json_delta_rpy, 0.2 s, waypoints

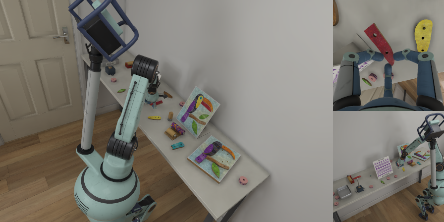R 410 240 66, 30 16 -94, -95 -8 -32, 24, tips 0 -20 132, 18 10 133, -17 8 132. Base. Camera -470 -531 981, 63 46 -63, 67 -72 15

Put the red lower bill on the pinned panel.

{"arm": {"position": {"x": 8.5, "y": -80.1, "z": 51.5}, "rotation": {"roll": 13.1, "pitch": -1.8, "yaw": -29.0}, "grip": 0.06, "thumb": {"thumb_x": 0.0, "thumb_y": 1.4, "thumb_z": -1.2}, "index": {"index_x": -5.4, "index_y": -2.4, "index_z": -3.4}, "middle": {"middle_x": 3.2, "middle_y": -0.8, "middle_z": -2.5}}, "base": {"forward": 0.0, "left": 0.1, "turn_left": 0.0}}
